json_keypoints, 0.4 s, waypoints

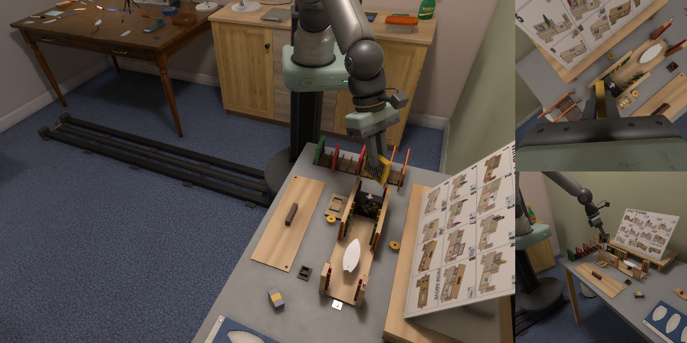R 648 86 158, 35 21 -91, 52 -85 0, 14. Base. Camera 1229 -146 671, -73 -6 -68, -2 100 -6
{"arm": {"points": [606.3, 60.4, 267.6, 639.3, 100.0, 157.9, 656.9, 71.3, 158.0]}, "base": [0.0, 0.0, 0.000]}

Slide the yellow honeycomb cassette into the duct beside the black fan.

{"arm": {"points": [695.0, 15.2, 258.7, 707.0, 65.3, 149.2, 733.2, 50.0, 149.3]}, "base": [-0.1, -0.2, 0.000]}
